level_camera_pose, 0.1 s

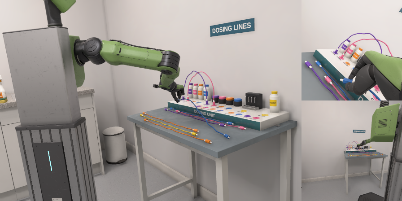R 145 316 1545, 17 92 36, 55 -39 73, 3, tips 16 33 124, 16 57 125, 7 45 63, -10 43 56. Base. Camera 1220, -2 19 98, 100 9 0
R536579636517592536555461573003t500500500i500500500m500500500r500500500 B500500500

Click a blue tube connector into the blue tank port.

R544578639536588532540454579001t501516495i502485494r500499500
